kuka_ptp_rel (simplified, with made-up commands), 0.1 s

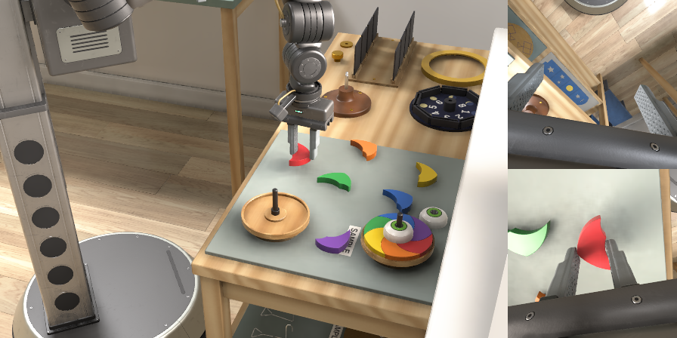R joints 109 -14 142 121 41 -5 129, 425 -340 54, 0 0 -100, -71 70 0, 33. L joints 122 7 -88 135 -70 26 -137, 313 50 287, 0 0 -100, 0 100 0, 110. Torso joints 694. Base. Camera -48 -1485 879, 25 78 -57, 95 -32 -3

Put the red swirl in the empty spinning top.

R: PTP_REL {A1 -0.72, A2 1.84, A3 -3.50, A4 -0.38, A5 2.51, A6 0.71, A7 1.63}
R: GRIP(25.2)
L: PTP_REL {A1 -0.04, A2 -0.01, A3 -0.08, A4 -0.17, A5 -0.04, A6 0.01, A7 -0.19}
